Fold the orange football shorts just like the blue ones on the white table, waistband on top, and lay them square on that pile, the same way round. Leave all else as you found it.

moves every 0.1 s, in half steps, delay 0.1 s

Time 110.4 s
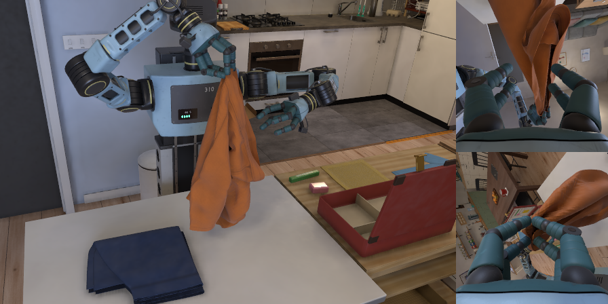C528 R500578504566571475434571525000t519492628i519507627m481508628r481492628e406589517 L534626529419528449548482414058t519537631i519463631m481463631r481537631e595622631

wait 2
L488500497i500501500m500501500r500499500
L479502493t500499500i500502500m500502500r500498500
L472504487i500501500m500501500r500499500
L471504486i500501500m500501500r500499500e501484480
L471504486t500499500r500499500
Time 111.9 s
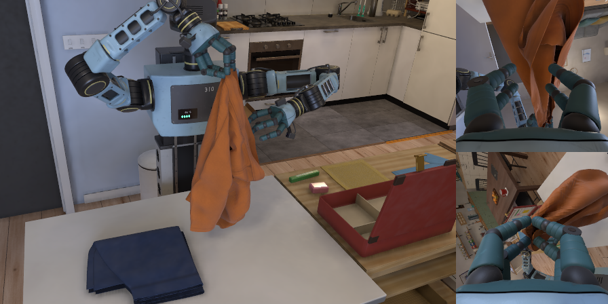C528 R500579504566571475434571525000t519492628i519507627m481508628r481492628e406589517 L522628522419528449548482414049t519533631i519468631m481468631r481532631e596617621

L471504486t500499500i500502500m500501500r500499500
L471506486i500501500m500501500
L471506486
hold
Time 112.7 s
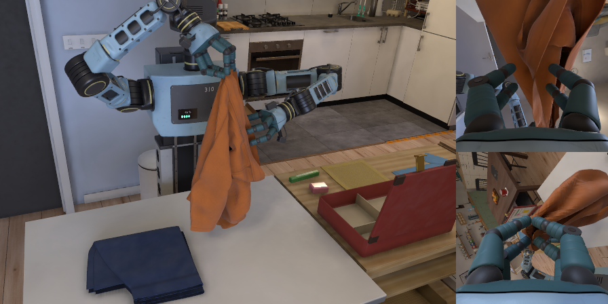C528 R500578504566571475434571525000t519492628i519507627m481508628r481492628e406589517 L515629518419528449548482414049t519533631i519468631m481468631r481532631e595615614

L498498501t500499500i500501500
Lt500493499i500510499m500510499r500490499
L496498501t500495500i500505500m500505500r500496500
L496498501t500495500i500505500m500505500r500496500
L496498501t500495500i500505500m500505500r500496500
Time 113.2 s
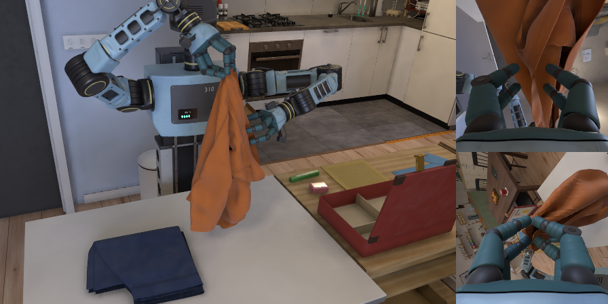C528 R500578504566571475434571525000t519492628i519507627m481508628r481492628e406589517 L515629518419528449548482414038t519528631i519473631m481473631r481527630e595615614

L496498501t500495500
L496498501t500496500m500504500
Lt500496499i500506499m500506499r500494499
Lt500490497i500515495m500515495r500486496
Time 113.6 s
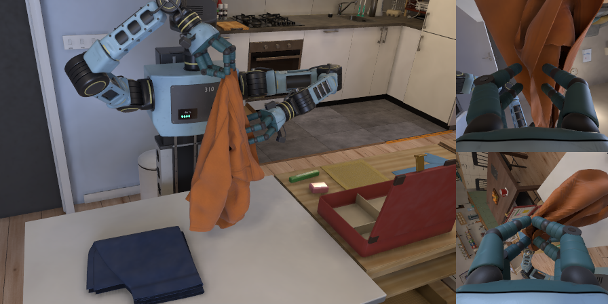C528 R500578504566571475434571525000t519492628i519507627m481508628r481492628e406589517 L515629517419528449548482414029t519523631i519477631m481477631r481524631e595614614

Lt500497499i500504499m500504499r500497499
Lt500489497i500515495m500516495r500485496
L498498501t500501501i500500501m500500501r500500501
Lt500492498i500512496m500512496r500487496
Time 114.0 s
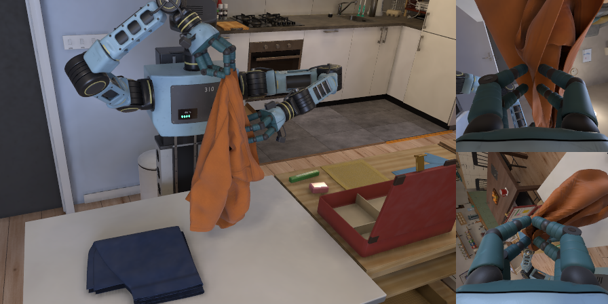C528 R500578504566571475434571525000t519492628i519507627m481508628r481492628e406589517 L515629517419528449548482414009t519514629i519489628m481489628r481513628e595614614

Lt500502502i500498502m500498502r500502502
Lt500493498i500509497m500509497r500491497
Lt500502501i500497502m500498502r500502502
L495498503t500496499i500505499m500505499r500494499
Lt500493498i500511496m500513495r500487495
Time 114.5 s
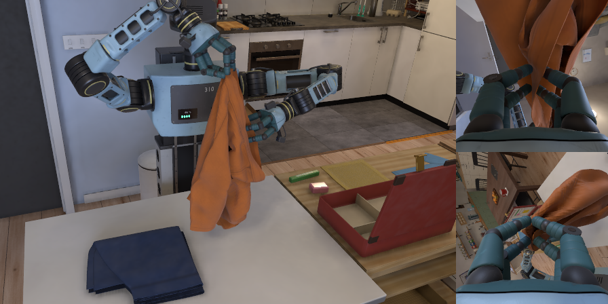C528 R500578504566571475434571525000t519492628i519507627m481508628r481492628e406589517 L515629517419528449548482414001t519511629i519494627m481492628r481509628e595614613

Lt500484492i500523487m500524486r500475486
Lt500481490i500527482m500529481r500471481
Lt500479488i500530479m500531478r500468478
Lt500478487i500531476m500534475r500466475
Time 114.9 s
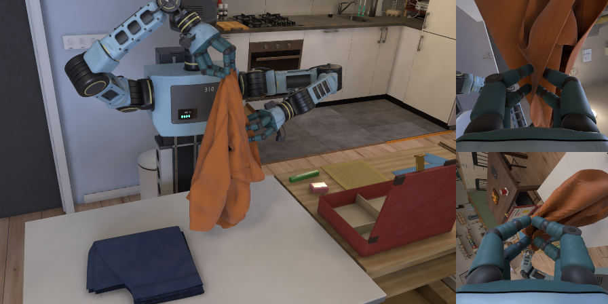C528 R500578504566571475434571525000t519492628i519507627m481508628r481492628e406589517 L514629517419528449548482414000t519509628i519495628m481493629r481508629e595614613

Lt500477486m500533474
Li500532475m500534474r500467475
hold
hold
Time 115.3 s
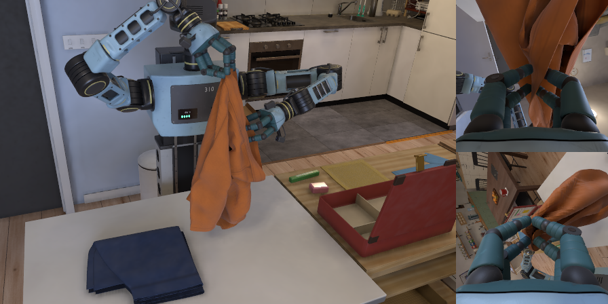C528 R500579504566571475434571525000t519492628i519507627m481508628r481492628e406589517 L515629517419528449548482414000t519509628i519495628m481494628r481507628e595614613

hold
hold
hold
hold
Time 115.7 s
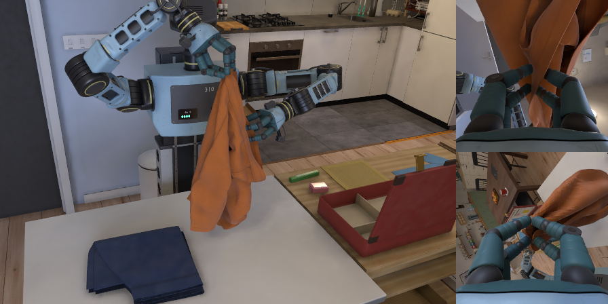C528 R500578504566571475434571525000t519492628i519507627m481508628r481492628e406589517 L515629517419528449548482414000t519509628i519495628m481494628r481507628e595614613

hold
hold
hold
hold
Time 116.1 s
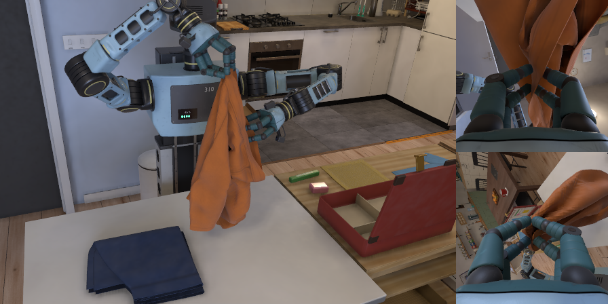C528 R500578504566571475434571525000t519492628i519507627m481508628r481492628e406589517 L514629517419528449548482414000t519509628i519495628m481494628r481507628e595614613

hold
hold
hold
hold
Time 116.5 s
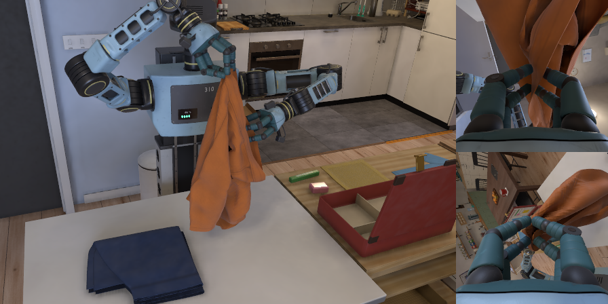C528 R500578504566571475434571525000t519492628i519507627m481508628r481492628e406589517 L515629517419528449548482414000t519509628i519495628m481494628r481507628e595614613

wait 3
R493498502500506500500 L503488503497502487500
R489498501500512500500 L511476505494506474500
R487498501500516500500 L517466506493508463500
R486500498500518500500 L519462505494508459500
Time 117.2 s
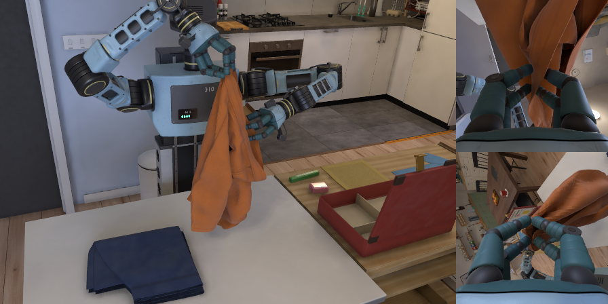C528 R500579504565571473434571527000t519492628i519507627m481508628r481492628e405589517 L515628517420532449546479414000t519509628i519495628m481494628r481507628e595613613

R488502499500518500500 L519460505493506457500
R488504499500518500500e489490510 L519460505493506457500
R488504499500518500500 L519462505493508457500
R489504501500520500500 L519462507493508457500
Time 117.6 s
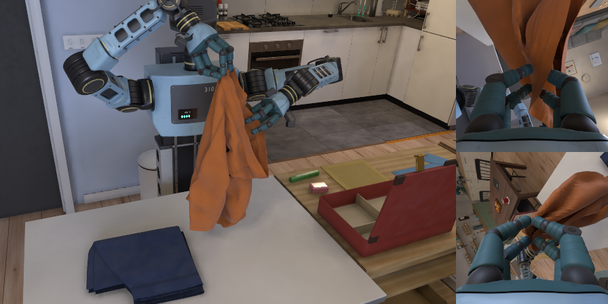C528 R498579503562571467437571533000t519492628i519507627m481508628r481492628e404588518 L519622518427548451536466413000t519509628i519495628m481494628r481507628e593606613

R489506501500520500500 L517462506493508457500e484454492
R491506502500520500500 L517462506493508457500e482452491
R491506502500518500500 L517460506492508459500
R492508500500518500500 L517462506493510457500
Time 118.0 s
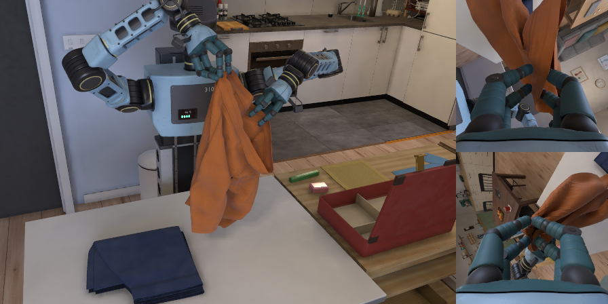C528 R497580502558571460441571540000t519492628i519507627m481508628r481492628e403586519 L522617519438562452523455413000t519509628i519495628m481494628r481506628e591600611

R493510502500518500500 L517462506493510457500
R495510503500518500500 L517462506493508457500
R495510503500520500500 L517462506493508457500
R497510503500520500500 L517462506492508459500
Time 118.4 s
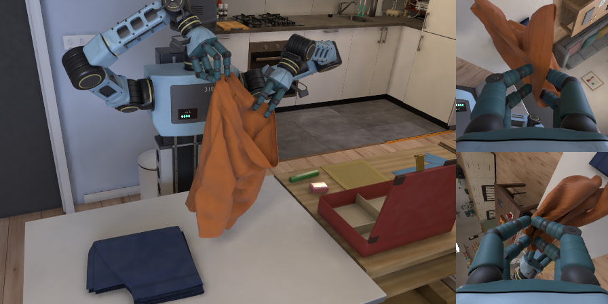C528 R496582502554571455446571545000t519492628i519507627m481508628r481492628e403585520 L526611520452573452507449414000t519509628i519495628m481494628r481506628e588593610

R497512503500520500500 L517462506492508459500
R499516504502520500500 L517464506493508457500
R501522504503520503500 L517462506491508456500t499476486
R501528504503522503500 L516464508491508456500
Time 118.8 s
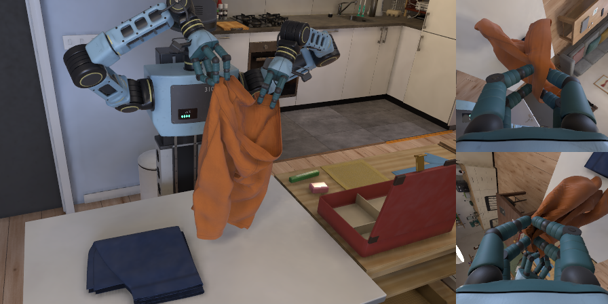C528 R496584502549571449451570551000t519492628i519507627m481508628r481492628e404584520 L529605520467581451490446417000t519510629i519496627m481494628r481506628e584587608

R501532504503522503500 L516464508493510457500e473464501
R501536504503522503500 L516464508493508457500
R503538505503522503500 L517464506493508457500
R501540504503522503500 L517462506493508457500r500467475
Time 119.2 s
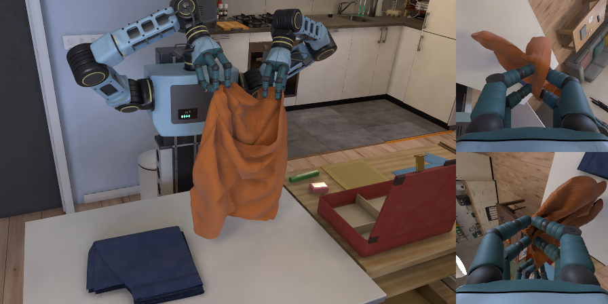C528 R496589502541573445456569558000t519492628i519507627m481508628r481492628e406583520 L533600521485584449473446420000t519509629i519496627m481494628r481506628e580582608

R501538504504522501500 L517464506493508457500
R503538505504520501500 L516464508493508457500e486486490
R503534505503520503500 L516464508493510457500
R501528502503522503500 L516464508492510459500
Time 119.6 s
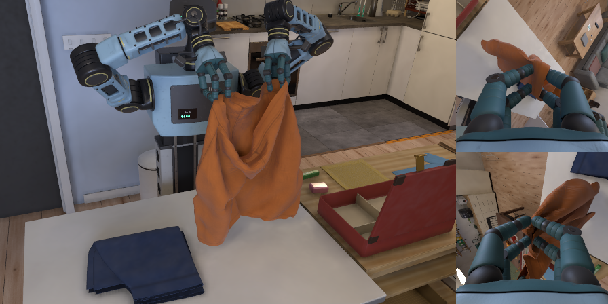C528 R496596502534574442463567564000t519492628i519507627m481508628r481492628e408583520 L536594522503584445457452424000t518509629i519496627m481494628r481506628e577578608

R501522502503522503500 L519464507493508457500e489490495
R501514504503520503500t499520488i500472481m500471480r500530479e521488507 L516466508492508459500e492494492
R499508504504516501500t499517491i500476486m500475485r500525484 L511474507493506469500e496498491
R499504504502508500500t499516493i500478488m500478487r500523486
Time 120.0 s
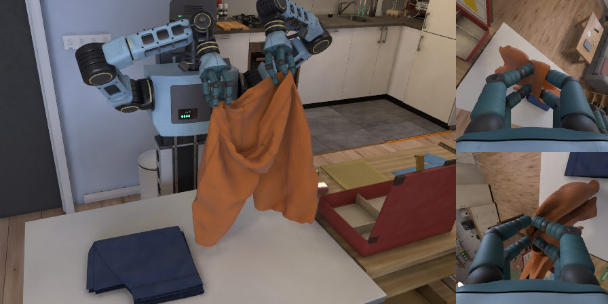C528 R497600502526576440470565570000t519492628i519507627m481508628r481492628e412582520 L540589522519579442443460428000t518509629i519496627m481494628r481506628e575576607

Rt500510496i500485493m500484492r500516491
R498500501t500499500i500499500m500498499r500502499
Rt500491502i500509503m500509503r500491503
Rt499489502i500511503m500511503r500489503
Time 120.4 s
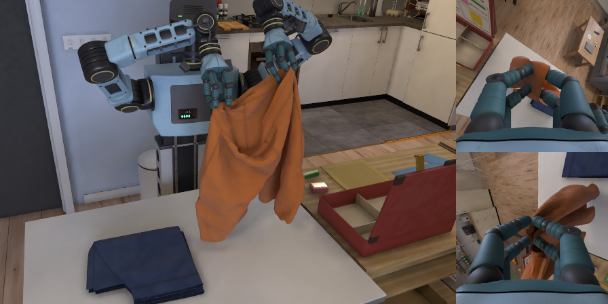C528 R497601503523577440472564571000t519491629i519508628m481509628r481492628e412581521 L541587523523577440439463429000t518509629i519496627m481494628r481506628e575576607

Ri500512503m500511503r500488503
Rt500496501i500506502m500506502r500494501
Ri500502501m500502501
Rt500495500i500505500m500505500r500495500
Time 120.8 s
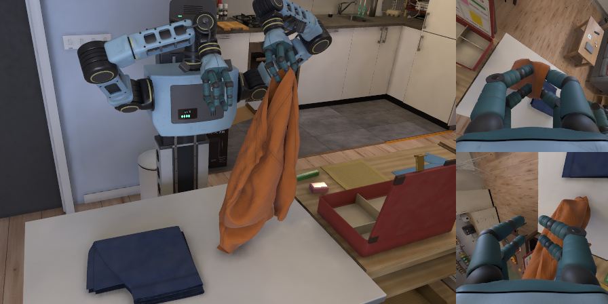C528 R497601502523577440472564571021t518481631i519518631m481519631r481481631e412581521 L541587523524577440439464429000t518509629i519496627m481494628r481506628e575576607

Ri500505500m500504500r500496500
Rt500496500
Li500531476
Rt500494500i500506500m500506500r500494500
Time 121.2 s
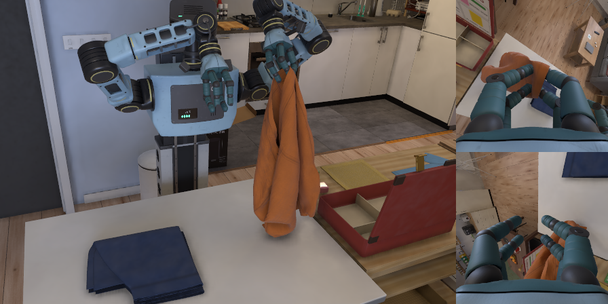C528 R497601503523577440472564571030t518477631i519523631m481523631r481477631e412581521 L541587523524577440439463429000t518509629i519496627m481494628r481506628e575576607

hold
hold
hold
Rt500495500i500506500m500506500r500494500
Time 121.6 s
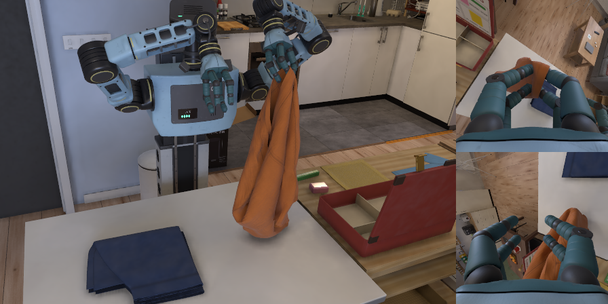C528 R497601502523577440472564571041t519471631i519528631m481528631r481472631e412581521 L541587523523577440439463429000t518509629i519496627m481494628r481506628e575576607

Rt500495500
hold
hold
hold
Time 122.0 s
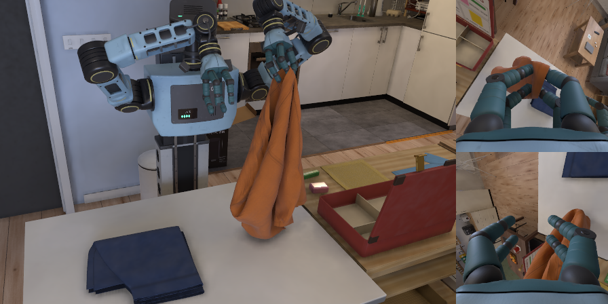C528 R497601503523577440472564571050t519467631i519533631m481533631r481467631e412581521 L541587523523577440439463429000t518509629i519496627m481494628r481506628e575576607

hold
hold
hold
hold
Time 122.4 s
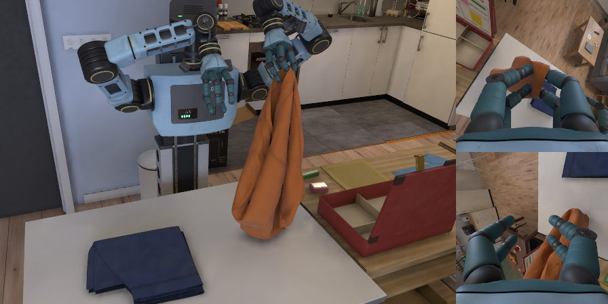C528 R497601503523577440472564571051t519466631i519533631m481534631r481466631e412581521 L541587523523577440439463429000t518509629i519496627m481494628r481506628e575576607

hold
hold
hold
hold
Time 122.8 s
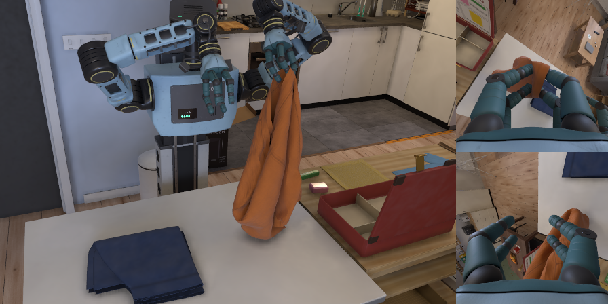C528 R497601502523577440472564571051t519466631i519533631m481534631r481466631e412581521 L541587523523577440439463429000t518509629i519496627m481494628r481506628e575576607

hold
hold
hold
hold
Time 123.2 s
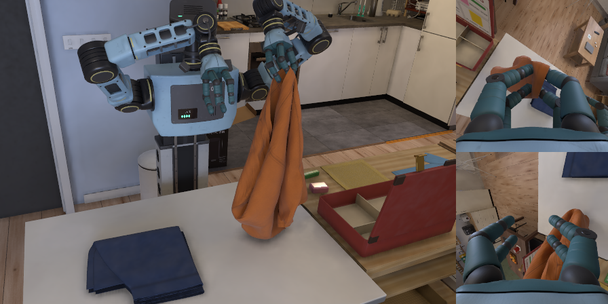C528 R497601502523577440472564571051t519466631i519533631m481534631r481466631e412581521 L541587523523577440439463429000t518509629i519496627m481494628r481506628e575576607

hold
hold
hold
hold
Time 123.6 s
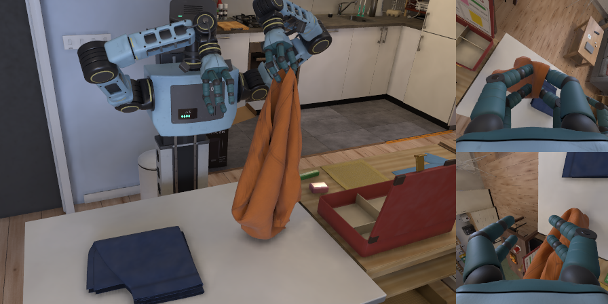C528 R497601503523577440472564571051t519466631i519533631m481534631r481466631e412581521 L541587523523577440439463429000t518509629i519496627m481494628r481506628e575576607

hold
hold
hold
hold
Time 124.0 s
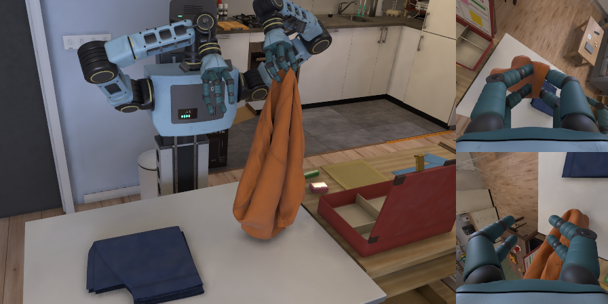C528 R497601503523577440472564571051t519466631i519533631m481534631r481466631e412581521 L541587523523577440439463429000t518509629i519496627m481494628r481506628e575576607

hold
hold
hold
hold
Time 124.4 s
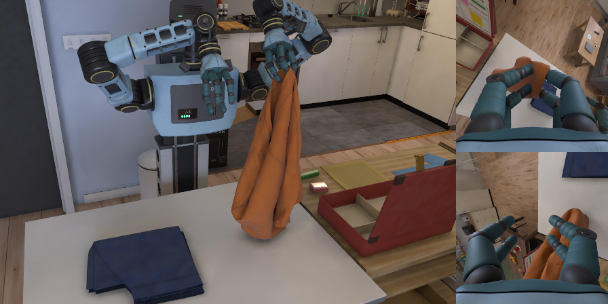C528 R497601503523577440472564571051t519466631i519533631m481534631r481466631e412581521 L541587523523577440439463429000t518509629i519496627m481494628r481506628e575576607

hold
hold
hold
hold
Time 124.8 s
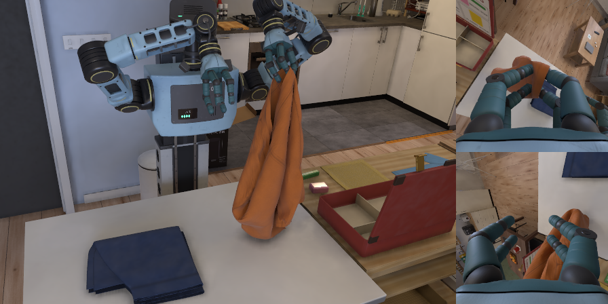C528 R497601503523577440472564571051t519466631i519533631m481534631r481466631e412581521 L541587523523577440439463429000t518509629i519496627m481494628r481506628e575576607

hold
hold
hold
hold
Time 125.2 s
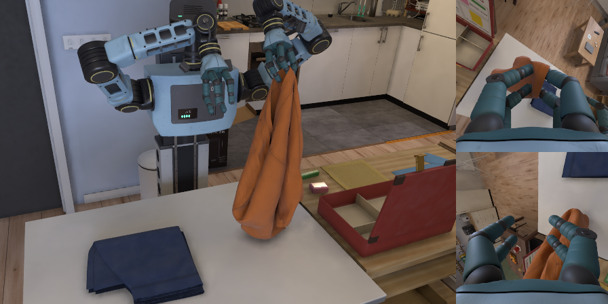C528 R497601503523577440472564571051t519466631i519533631m481534631r481466631e412581521 L541587523523577440439463429000t518509629i519496627m481494628r481506628e575576607

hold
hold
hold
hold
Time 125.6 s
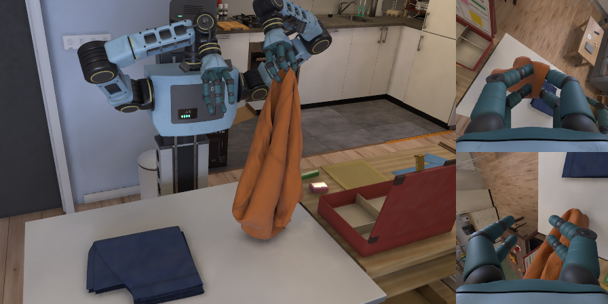C528 R497601502523577440472564571051t519466631i519533631m481534631r481466631e412581521 L541587523523577440439463429000t518509629i519496627m481494628r481506628e575576607

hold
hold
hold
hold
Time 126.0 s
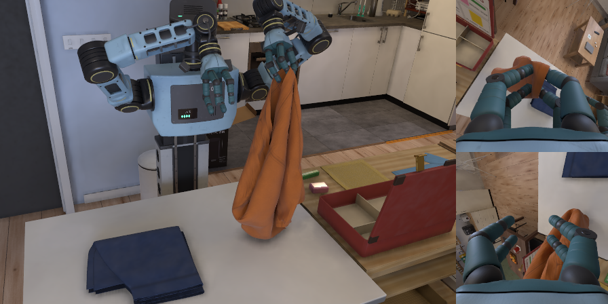C528 R497601503523577440472564571051t519466631i519533631m481534631r481466631e412581521 L541587523523577440439463429000t518509629i519496627m481494628r481506628e575576607

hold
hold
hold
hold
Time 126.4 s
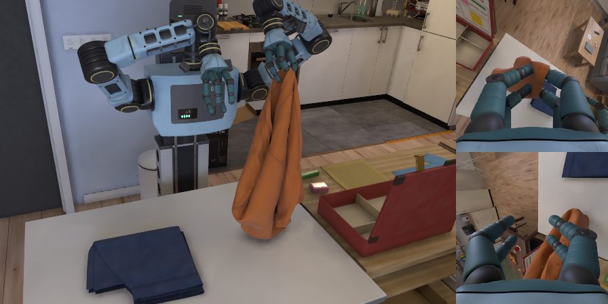C528 R497601503523577440472564571051t519466631i519533631m481534631r481466631e412581521 L541587523523577440439463429000t518509629i519496627m481494628r481506628e575576607

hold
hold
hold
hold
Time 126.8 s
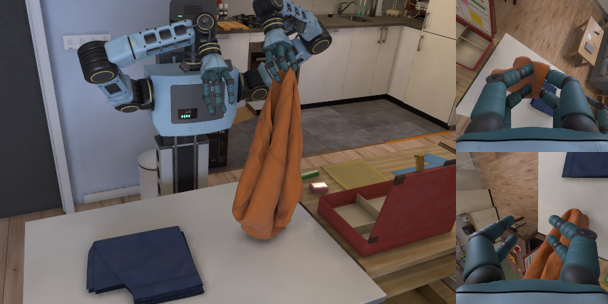C528 R497601503523577440472564571051t519466631i519533631m481534631r481466631e412581521 L541587523523577440439463429000t518509629i519496627m481494628r481506628e575576607

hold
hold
R498500501500502498500t500499500i500501500m500501500r500499500
R490502499508510494500i500502500r500498500
R482506497516520488500t500498500i500503500m500502500r500497500
